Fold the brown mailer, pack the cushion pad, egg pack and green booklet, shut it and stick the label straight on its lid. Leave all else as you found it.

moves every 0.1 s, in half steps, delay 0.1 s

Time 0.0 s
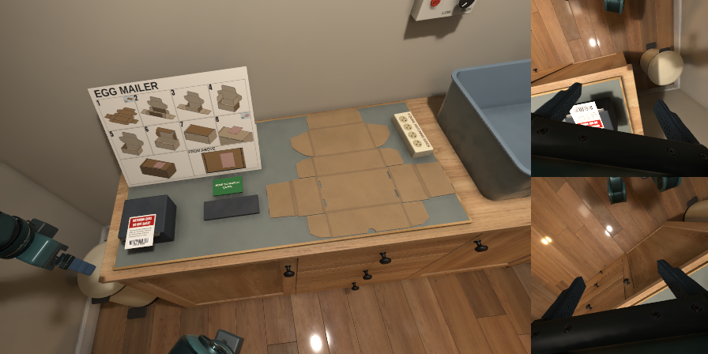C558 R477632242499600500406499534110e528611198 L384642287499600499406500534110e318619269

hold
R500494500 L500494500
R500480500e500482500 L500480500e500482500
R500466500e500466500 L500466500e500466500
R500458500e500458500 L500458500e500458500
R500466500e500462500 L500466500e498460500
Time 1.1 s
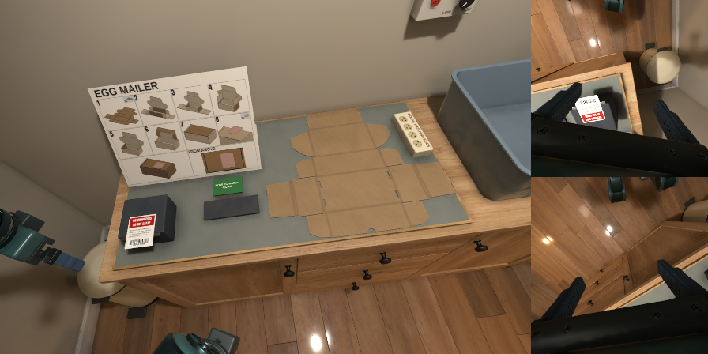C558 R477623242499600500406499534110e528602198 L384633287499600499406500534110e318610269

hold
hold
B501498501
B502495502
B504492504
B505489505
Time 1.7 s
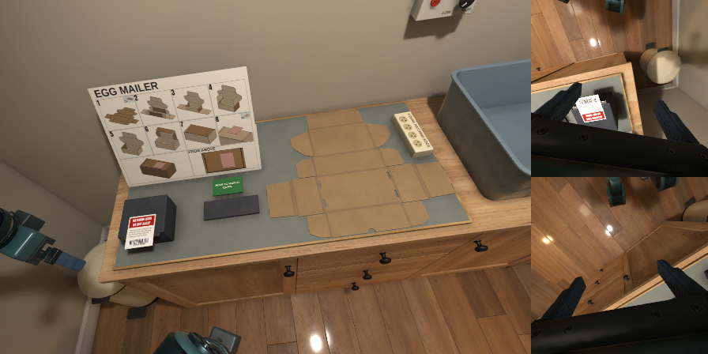C558 R478623243499600500406499533110e530602199 L385633287499600499406500533110e320610269

B506487506
B507484507
B508482508
B509480509
B510478510
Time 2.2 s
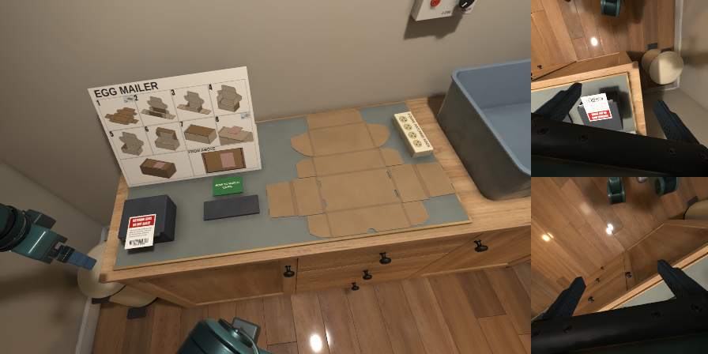C558 R485623246499600500405499530110e538602203 L391633287499600499405500531110e326610267

B511476511
B512473512
B513471513
B514470513
B515468514
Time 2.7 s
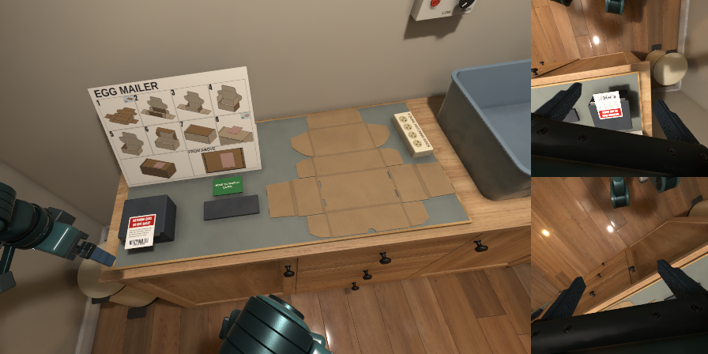C558 R497623251499600500403499526110e552602210 L402633288499600499404500527110e337610265

B515466515
B516465516
B517464516
B518462517
B518461518
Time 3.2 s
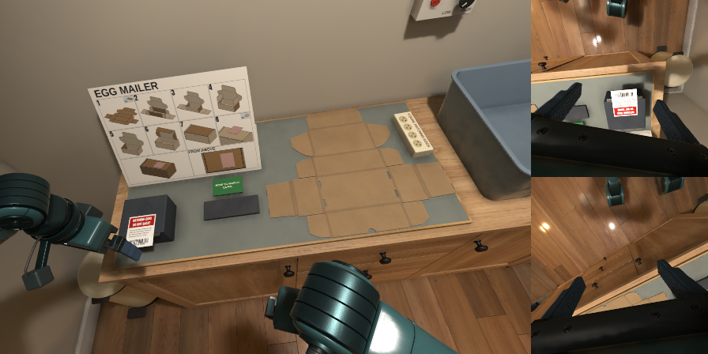C558 R513623258499600500402499521110e570602221 L415633290500600499402500521110e352610263

B518460518
B518460518
B519459518
B519459519
B519459519
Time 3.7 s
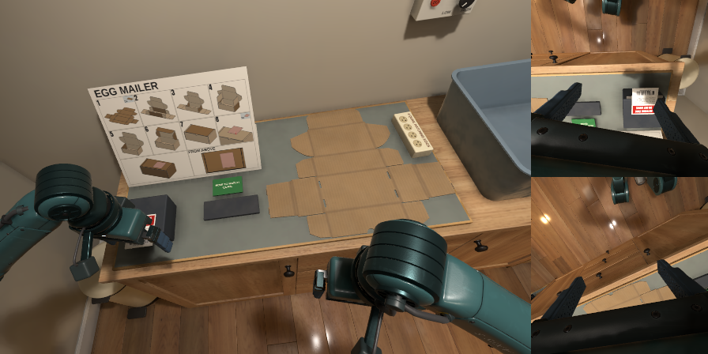C558 R530623268499600500401499514110e589602234 L430633293500600499401500514110e369610262

B519459519
B519458518
B519458518
B519459518
B519460519
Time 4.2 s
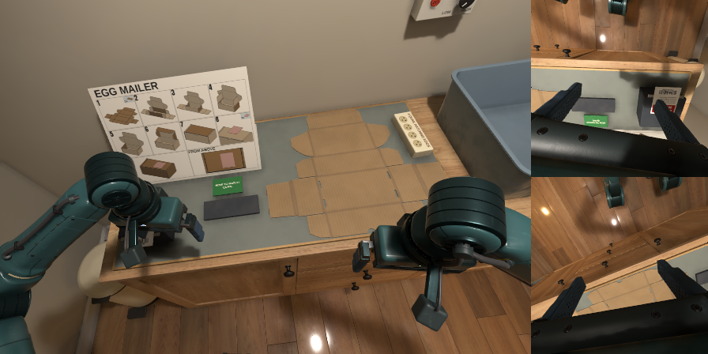C558 R547623279499600500400499507110e608602249 L445633297500600499400500508110e387610262

B518461518
B518462517
B517463517
B517464517
B516465516
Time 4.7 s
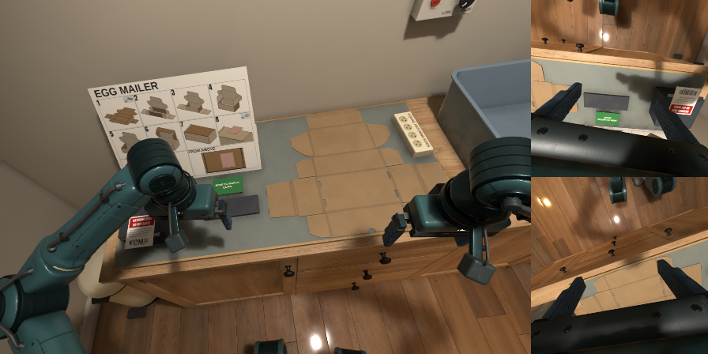C558 R561623290499600500400499501110e624602265 L459633302500600499400500501110e403610263

B515466515
B515468514
B514470513
B513472513
B512473512
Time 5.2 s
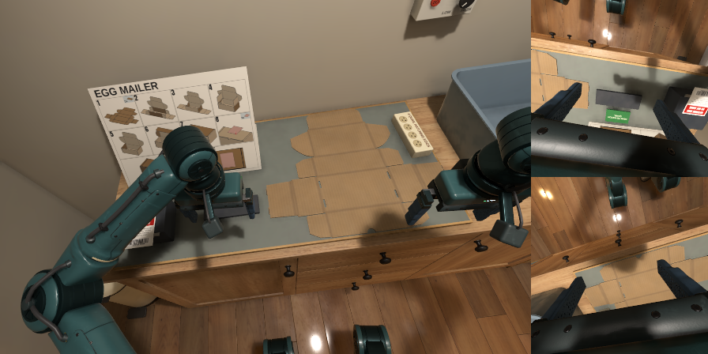C558 R572623299499600500400499496110e635602275 L469633306500600499400500497110e413610265

B511475511
B510478510
B509481509
B508483508
B507485507
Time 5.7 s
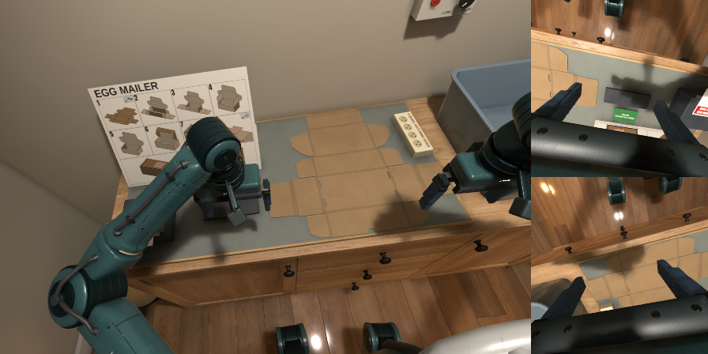C558 R580623307499600500400499492110e645602287 L477633310500600499400500493110e425610267

B505487506
B504490504
B503492503
B502495502
hold
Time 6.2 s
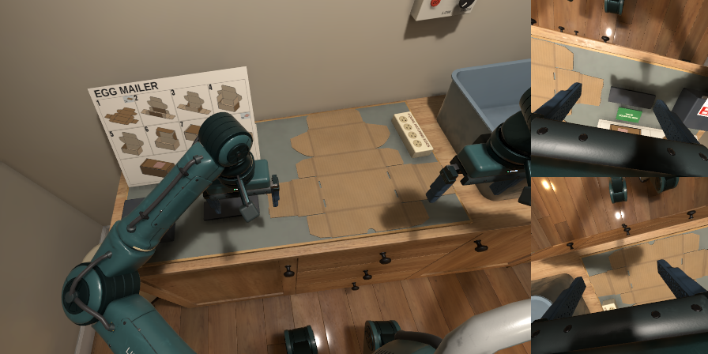C558 R583623310499600500400499491110e649602291 L481633311500600499400500491110e429610267

hold
hold
hold
R521518537500500502480e518494485 L516510531500500498480e512490514
R541536575499500504500e532488473 L532522559501498496500e524478526
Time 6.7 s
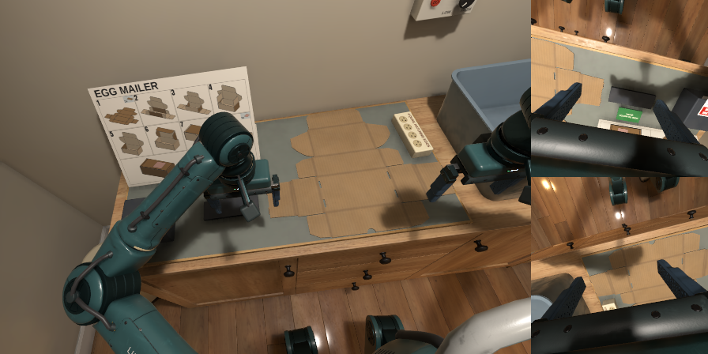C558 R584624312499600500400499490105e650601290 L481634313500600499400500491105e429609268

R554548595499500506500e533488471 L540532573501498494500e531474533
R553552593499498506500e519502483 L538538570501498494500e531478533
R549556588e509518495 L533548566503500494500e532496531
R550564586501498504500e504528501 L530556559503498496500
R547574580e502530502 L525566550503498496500
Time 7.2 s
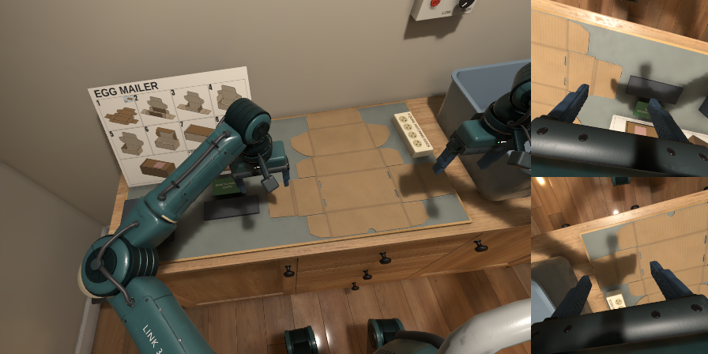C558 R598639336495600499401495490090e655603287 L490645330504600500401504490090e438606277

R542584573501500504500 L522572544
R533594562 L517574533503500496500
R525600548 L513574524
R516592531 L506566513
R508576515 L503554507
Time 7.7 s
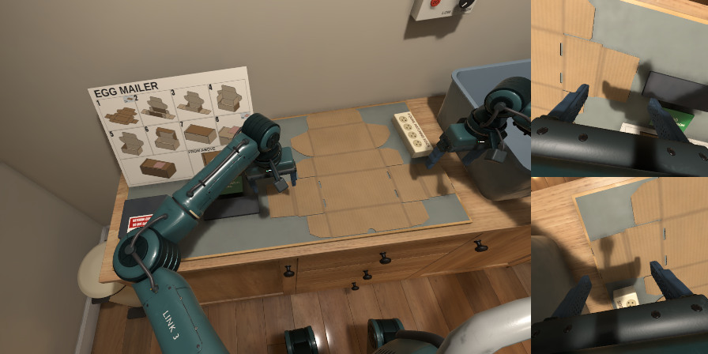C558 R606660350494600499401493489090e654610288 L494662338507600501401507489090e442613280

R503544507 L502532502
R500514502500500502500
hold
R500500500
hold
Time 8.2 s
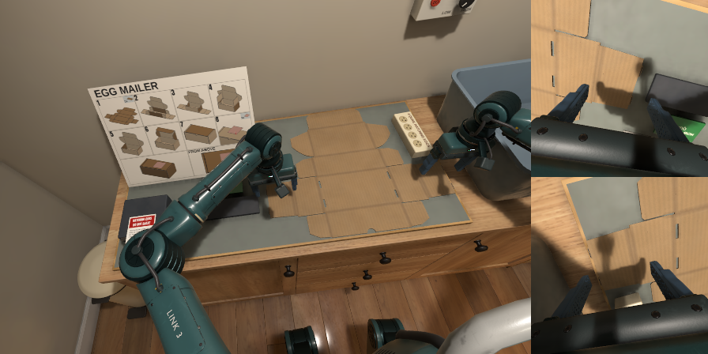C558 R607668351493600499401493489090e653615289 L495668338507600501401507489090e442617280

R500500500
R504510499502500502500 L505512497
R512528500501500504500 L515532494498500498500
R516542500501500506500 L519548493
R510544501 L513550496e506516503
R502538500 L506540499
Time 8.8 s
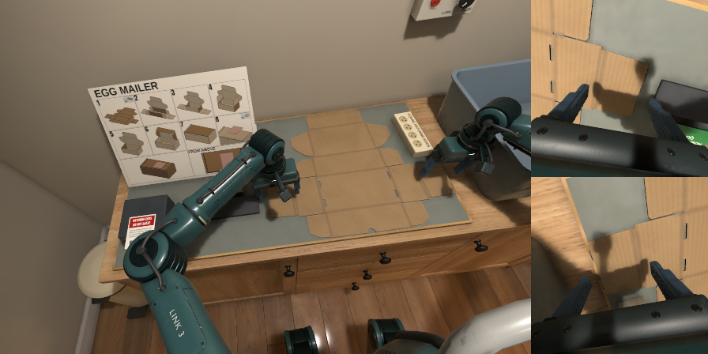C558 R609674351490599500401490489090e655618287 L497675337508600500401508489090e443620281

R498528500 L504528501
R498518500 L506518501
R500508500 L510508501
L516506502500500500500
R498500502 L522504501
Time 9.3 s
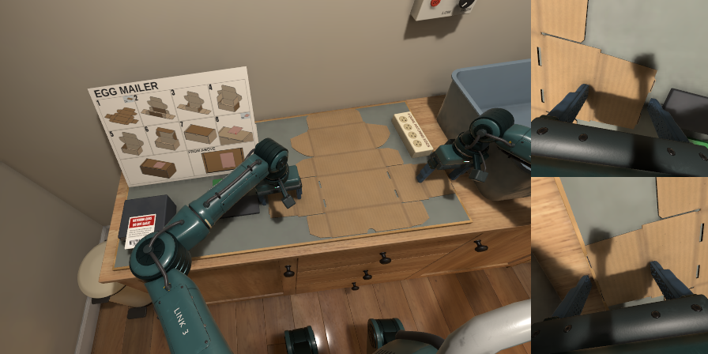C558 R609679351490599500401490489090e655620287 L498679338506600500401506489091e445621282

R494500499 L526504502
R490500499 L524504502
R492500499 L520504501
hold
hold
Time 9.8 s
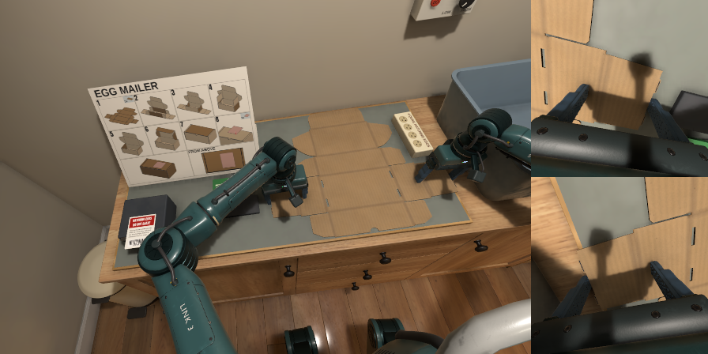C558 R608679351490600500401490489091e654620287 L502680338505600500401505489091e447622283

hold
R496496501500500498500 L512498502
R496490501499500494500 L512492502
R492484499 L510484501
R490480499 L510476500
R488474498 L514472500
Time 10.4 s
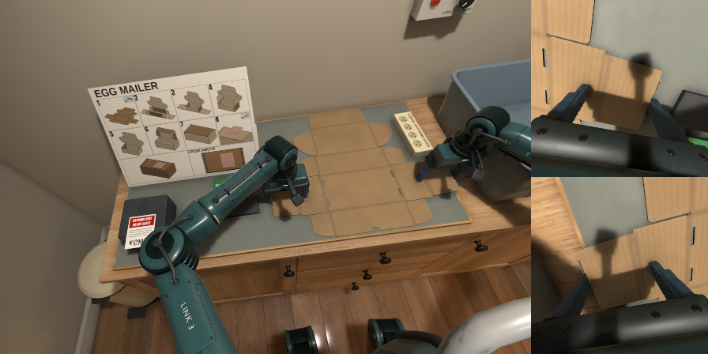C558 R608677351494600500401494490091e653618288 L502678338506600500401506489091e447621283

R484470498 L518468499
R476466496 L524464500
R472464498500498502500 L528462500
R466466497e491480509 L536464501
R460470496 L540468502
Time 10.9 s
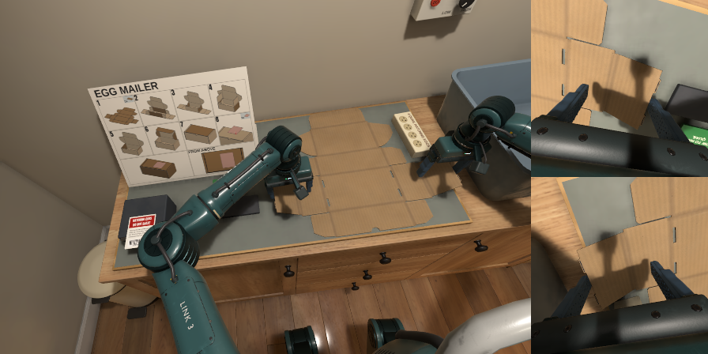C558 R605668351495600500401495489091e652614290 L505669338505600500401505489091e450617285

R458476496 L546474503
R464482497 L540482502
R498492500496500501500 L508494499497500495500
R536506503492500501500 L468510495491500495500e479502489
R556522506484500500500 L444526494482502495500e476510486
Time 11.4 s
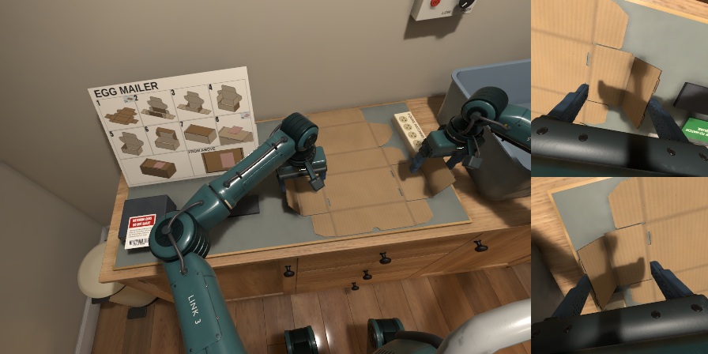C558 R600663350494600498401494489090e650612291 L511664339506600499401506489090e452615287

R556536506478498499500 L442536495479502495500e485514492
R542554506474498498500 L458554496474502496500
R524558504476498498500 L476558498476502496500
R500536500482498497500 L502534500480502499500
R480502499488498498500 L522502503486500500500
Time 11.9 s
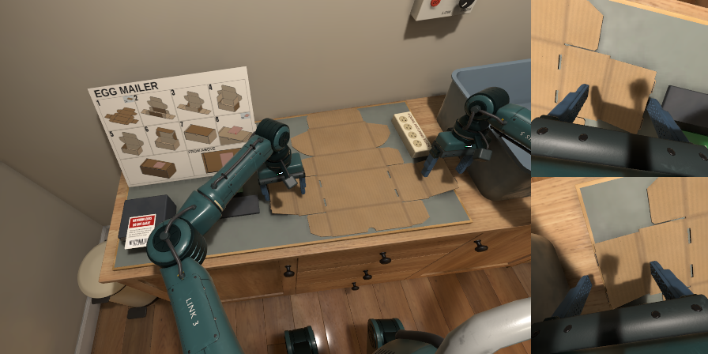C558 R611675351496597478401493489090e644617295 L500676338510597479401508489090e454621287

R470474498494500499500 L530474502
R468462497 L532462503
R466464497 L534462503
R462472496 L538472504
R458484496 L538484504
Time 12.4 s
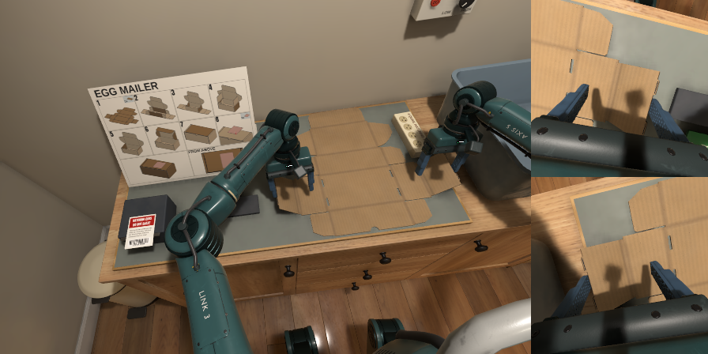C558 R603668350497597474401494490091e640614298 L508668338509596475401506489090e461617291

R460492496 L538492504500500498500
R474496496 L524496502
R488500498 L510500501
hold
hold
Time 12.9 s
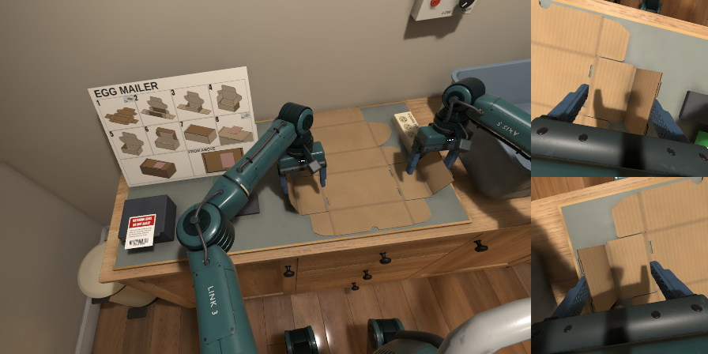C558 R597666350497597474401494489090e638614299 L514667339510596475401507489090e465617292

hold
R500510500500500500495 L500510500500500500495
R500520500 L500518500
R504524501500500498495 L496524499500500502495
R506524501500500498500 L492522499500500502495
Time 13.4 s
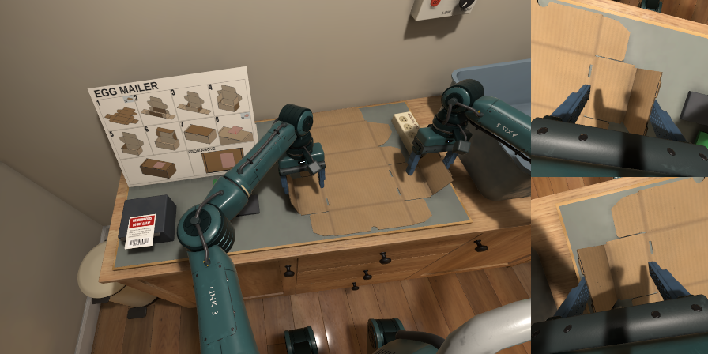C558 R597668350497597475401494489081e638615299 L514669339509596475401507489084e465618292

R512522502501500496495 L488520500499500504495
R514520502501500496500 L486518500499500504495
R514516502501500496495 L486516498499500504495
R514512502499500496500 L486514498499500504495
R510508501501500496495 L490508499499500506495
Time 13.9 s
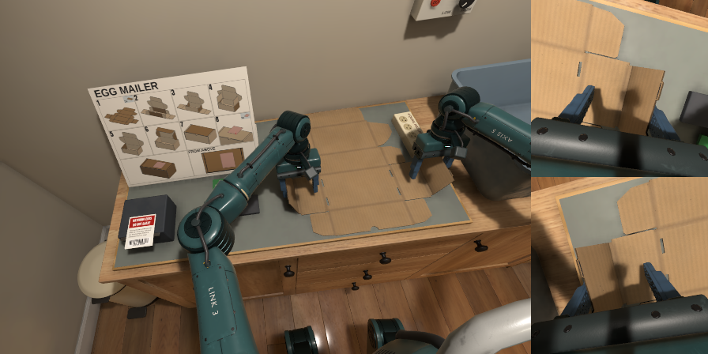C558 R600673350501597475401498489071e638616298 L510673339506596474401503489071e463620291

R508504501501500496500 L492504499499500506495
R504502501501500496495 L498500500500500502495
L498500500500500500495
R498500500500500500495 L500500502500500500495
L500502500500500500495
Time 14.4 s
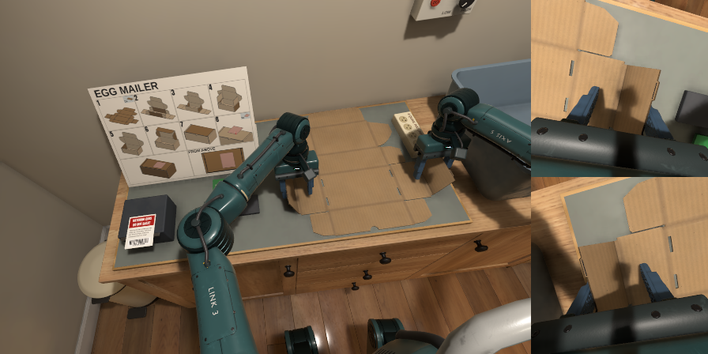C558 R602674350503597475401501489057e638616299 L509674338503596474401500489059e464620291

R500502500500500500495 L502502500500500500495e502492502
L502500500500500500495
R500502500500500500495 L502500500500500500495
L500502500500500500495
R498500500500500500495 L500502500500500500495
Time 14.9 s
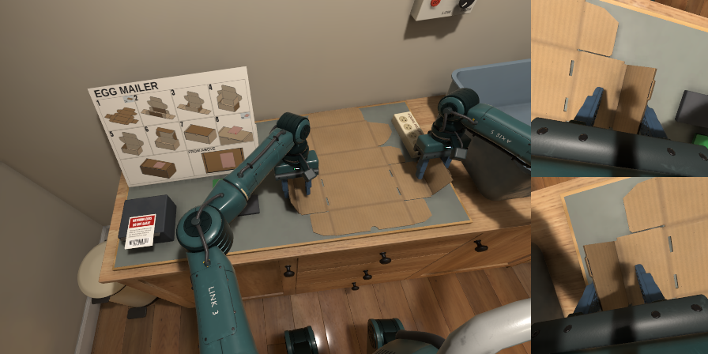C558 R602674350503597475401501489047e638616298 L509674339503596474401500489047e464619292

L500502500500500500495
R500502500500500500495 L500502500500500500495
R500502500 L500500500500500500495
R500502500500500500495 L500500500500500500495
L502500500500500500495
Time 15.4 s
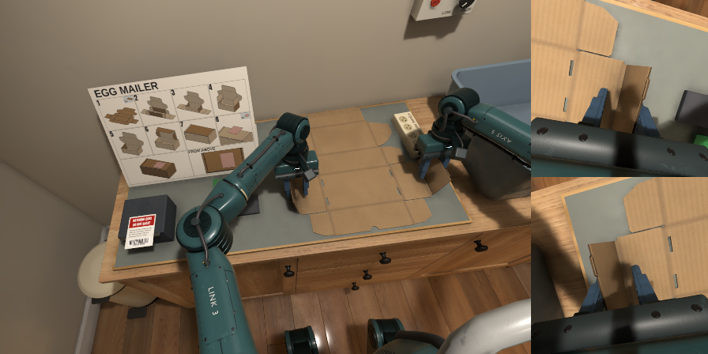C558 R602674350503597475401501489033e638616298 L509674338503596474401500489035e464619291

R500500500500500500495 L500500500500500500495
L500500500500500500495
R500502500500500500495 L500502500500500500495
L502502500500500500495
R500502500500500500495 L502502500500500500495
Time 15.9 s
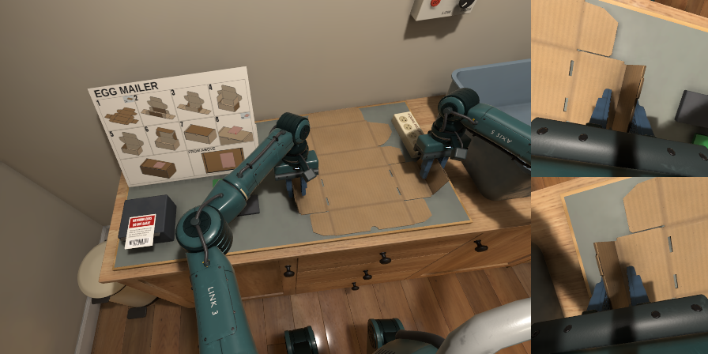C558 R602674350503597475401501489023e638616298 L509674338503596474401500489023e464619291

L500500500500500500495
R498500500500500500495 L500500500500500500495
L500500500500500500495
R500500500500500500496 L500500500500500500495
L500500500500500500496
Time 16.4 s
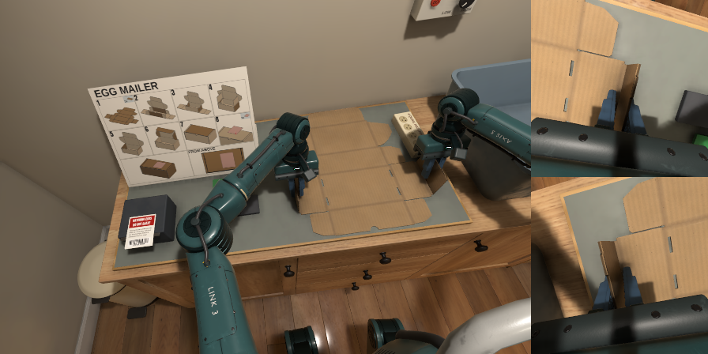C558 R602674350503597475401501489009e638616298 L509674338503596474401500489011e464619291

R500500500500500500497
L502502500500500500497
R500500502500500500497
hold
R498502500 L502500500500500500497
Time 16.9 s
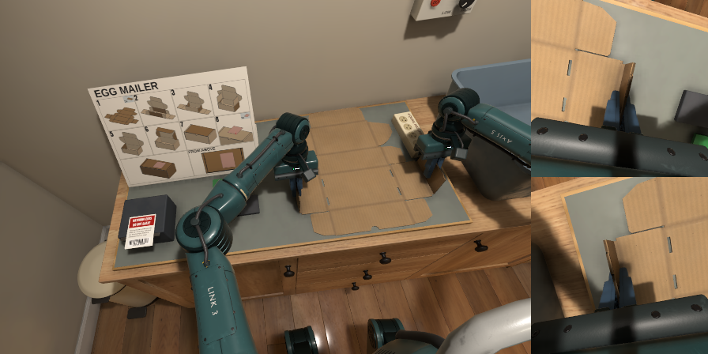C558 R602673350503597475401501489002e638616298 L509674338503596474401500489003e464619291

R498502500500500500504
hold
L502500500500500500504
R498496498510500501500 L502496498510500500500
R499488492528500504500 L503488494528500502500
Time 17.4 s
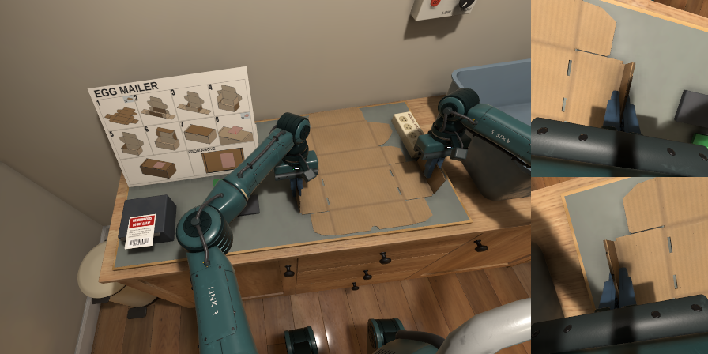C558 R602674350504597475401501489002e639616298 L509674338502597474401500489002e462619291

R500480488542500506500 L503480490542500504500
R498478484545500507500 L504476486548500505500
R499480482546500505500 L502478484546500503500
R499482480544500505500 L503482482546500503500
R499484480545500507500 L503484480546500503500
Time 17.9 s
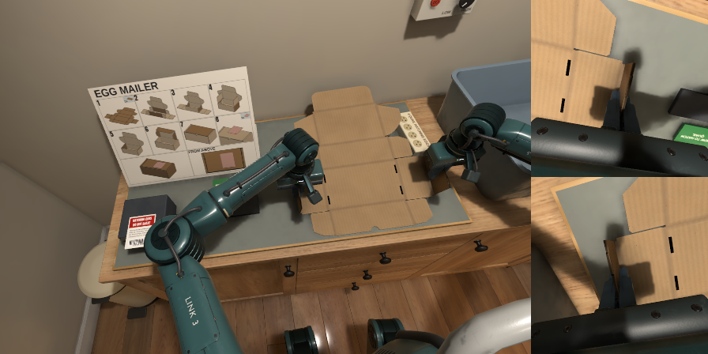C558 R603669347500599512401501489002e657614285 L509669335499599511401500490002e448616284

R501488478545500507500 L505486481548500505500
R501490478546500505500 L503488478548498505500e471496479
R502492476546500505500 L503490478548500503500e478494483
R499496480534500505500 L503494482538500502500e486500488
R498502488516500504500 Le495504495
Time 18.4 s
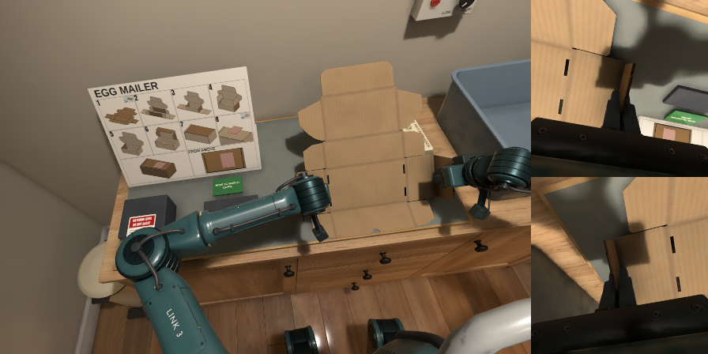C558 R603665342496586552401501490002e669615270 L510666330495586550401500489002e441615279

R497508504492500501500 L501506506494500499500
R495510518468498497500e476492539 L499508518470500496500
R496510526454498495500e456484562 L498510526456500493500
R496516528448500494500 L500514528451500493500
R496520526446500494500 L500518526448500494500
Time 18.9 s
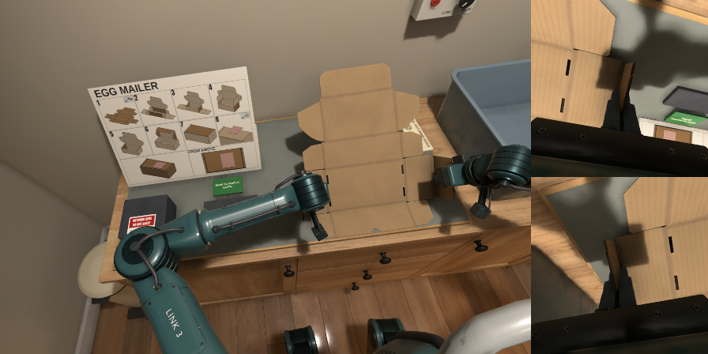C558 R603666344497594534401501489002e662614280 L509667332497595532401500490002e444614282

R496518524446500496500 L500518524448498494500
R497520522448500496500 L499522520450498495500
R497522520450500495500 L499524518453500493500
R496522516456500495500 L500522514458500494500
R497518510466500497500 L501518508466500495500
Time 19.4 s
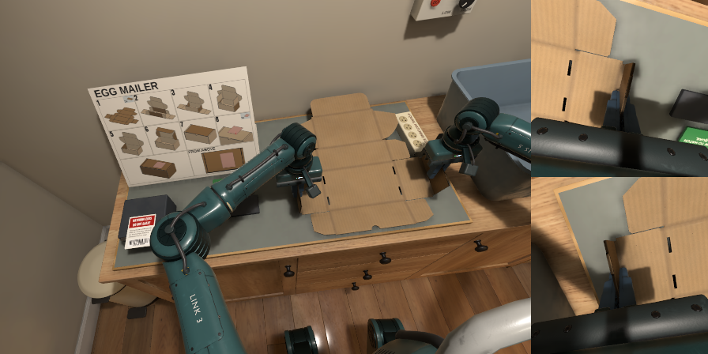C558 R602672349502599488401501489002e643615295 L509672338502599487401500489002e459617290

R497512506478500499500 L501512504478500497500
R497506504490500500500
hold
R496500499
L502500500500500500500
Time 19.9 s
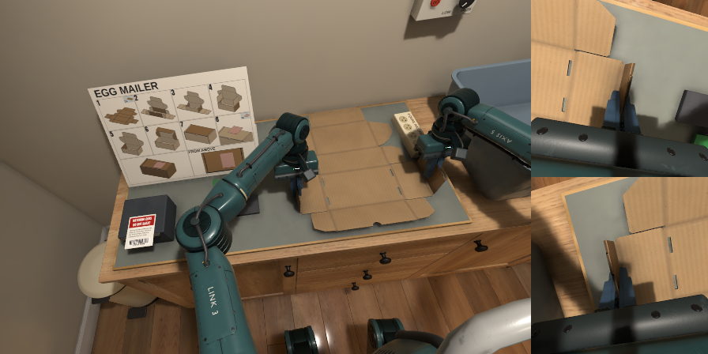C558 R602674350504597475401501489002e638616298 L509674339503596474401501489002e463618291

hold
hold
L502500500500500500522
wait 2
L500502500
hold
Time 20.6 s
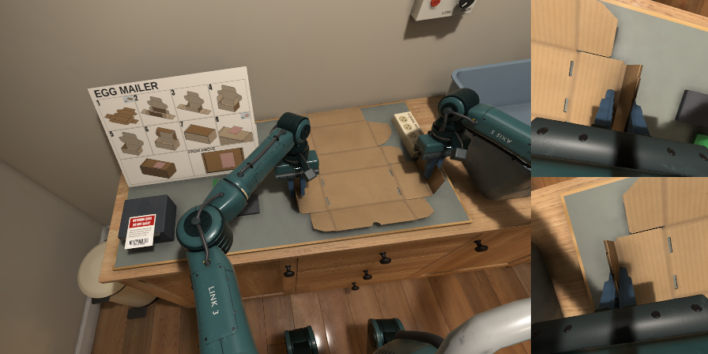C558 R602674350503597475401500489002e638616298 L509674339503596474401500489025e464618292

hold
L500496500
L500488500
R500500500 L500460500
L500420500502500500500
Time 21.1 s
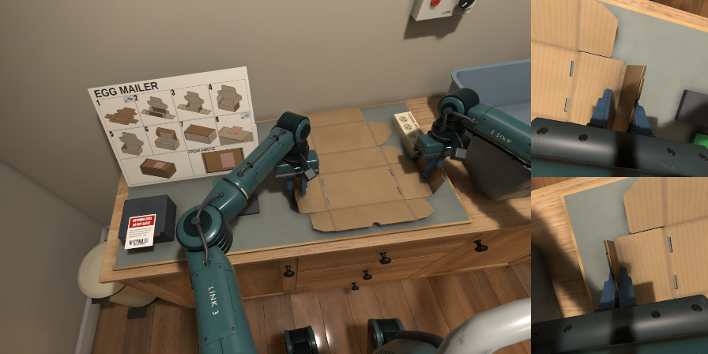C558 R602674350503597475401500489002e638616298 L509672339503596474401500489024e464617292

L500390500504500501500
L498382500506500501500e500434502
R493500477500504500500 L491388495508500501500e485422490
R480500434500510500500 L478398485514500502500e463420476
R466500390500520498500 L458420469516500502500e439434463
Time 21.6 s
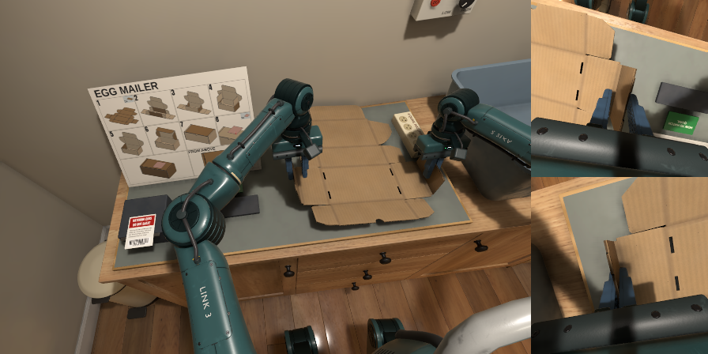C558 R601674347502597475400500491002e642616296 L508645338502598479401500489024e459600289

R458500360498528500500 L438452452512500502500e420460452
R451500341498536500500 L422476440508500499500
R437500325496548499500 L415486433508498499500
R420500318496558499500e535506467 L410488428508498501500
R407500336496564501500e512504490 L410492428508500501500
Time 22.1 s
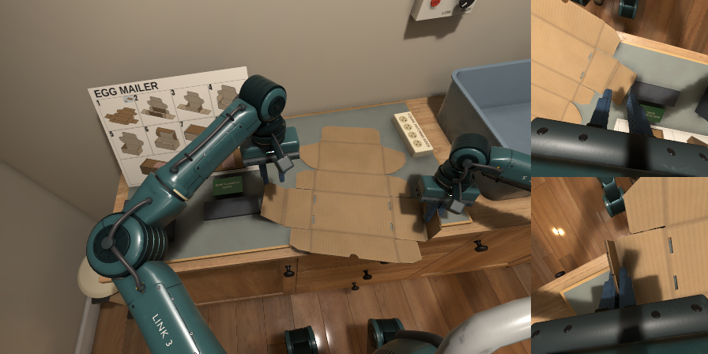C558 R588674308495597477403501525002e657618284 L490635324502600490401501488024e436595273

R401500368498566502500 L409494430506500501500
R399500416498568502500 L409496430506500501500
R397500456498568500500 L407498429506500503500
R385502473498568500500 L406498427506500503500
R371502471498570500500 L409500430504500501500
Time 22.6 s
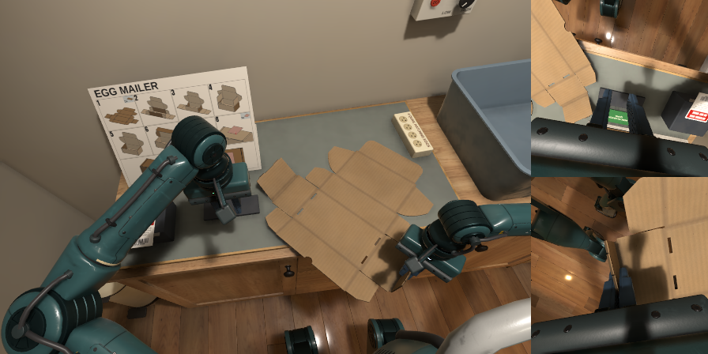C558 R562674284482597484435500576002e644621294 L467633305501600497401500489024e418600248

R359500467500572500500 L422500438504500501500
R355500470500574502500 L442500453
R361500481500574502500 L469500475
R375500497500572500500 L489500492
R389500514500572500500
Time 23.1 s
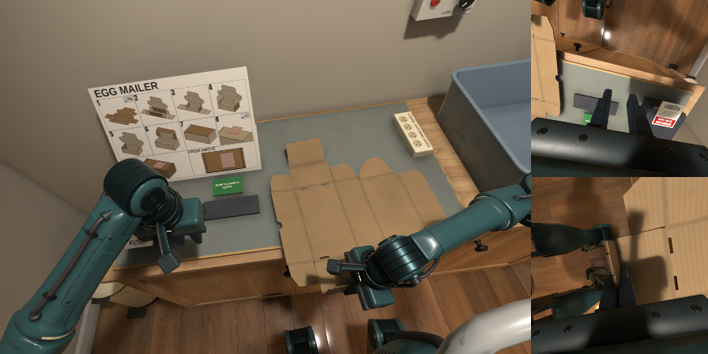C558 R525674276475597498495500600002e606625305 L452633293501600500401501489024e413604234

R403502528500574502500
R417500544502572502500
R431500556502570500500
R443500568500568500500
R456500576500566500500
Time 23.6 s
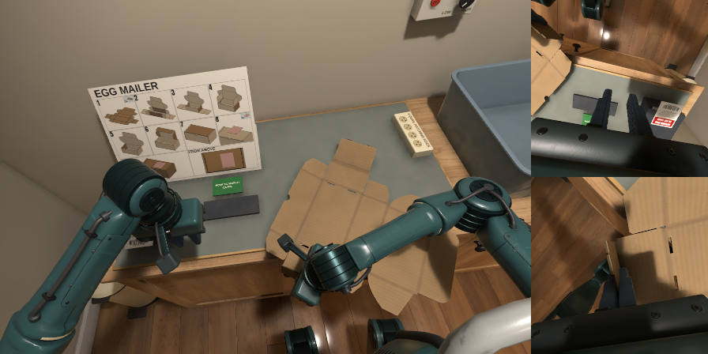C558 R503674286479597514557500582002e584625303 L452633293500600499401500489024e413604234

R467500582500564500500
R477500586500560500500
R483500586500556500500
R485500585500552500500
R484500580502546500500
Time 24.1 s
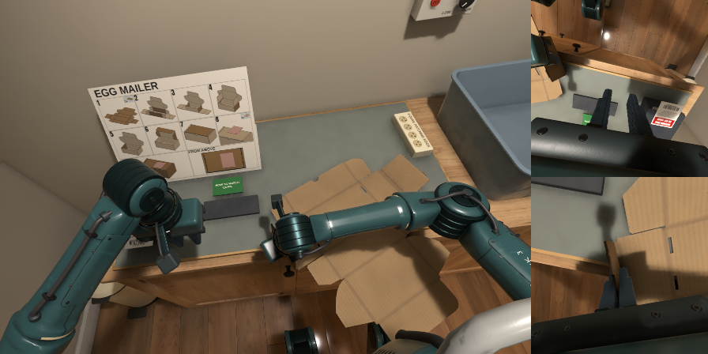C558 R495674308490597523591500541002e576624301 L452633293500600499401500489024e413604234

R481500574502542500500
R479500562500534500500
R479500545500524502500
R486500524
hold
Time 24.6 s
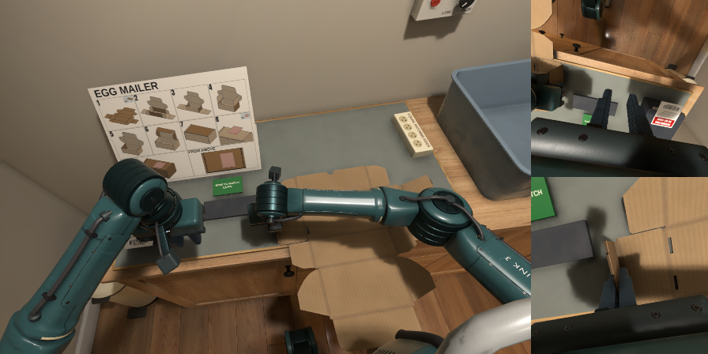C558 R491674323497597525599500511002e567622297 L452633293500600499401500489024e413604234

R500500502500500500500
hold
hold
hold
R500502500 L500496500e500490498
Re500494500 L500488500e498482498
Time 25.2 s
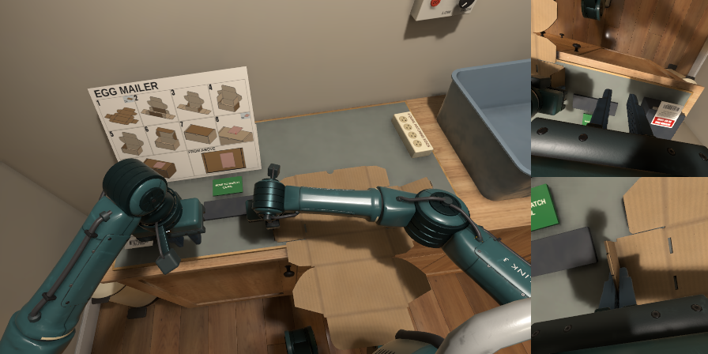C558 R491674324497597526599500510002e567622297 L452633293500600499401500489024e413603234

Re500488498 L500478500e500476498
Re500486498 L500472500e500472498
R500502498e501486496 L500466500e500468500
Re499482496 L500462500e500462500
Re499480494 L500462500e500460500
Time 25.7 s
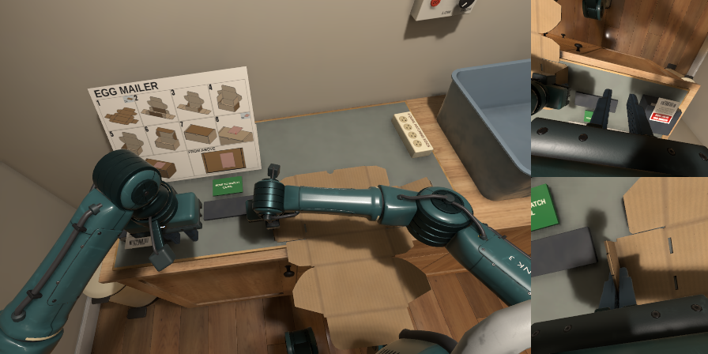C558 R491674324497597526599500511002e566618296 L452626293501600499401500489024e413595234

R500502500e497480493 L500462500e500460498
Re497482493 L500466500e500464498
Re497484493 L500470500e500470498
R500500500e499488496 L500476500e500476500
Re498492498 L500484500e500484500
